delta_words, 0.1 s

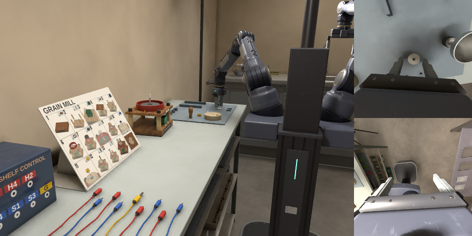R 879 75 1611, 0 100 0, 94 0 -35, 110. L 283 440 1928, 0 100 0, 62 0 79, 52. Base. Camera 474, 0 27 96, 100 0 0

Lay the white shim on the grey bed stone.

R right 0 tipaway 0 L right 1 down 11 away 2 B500500500
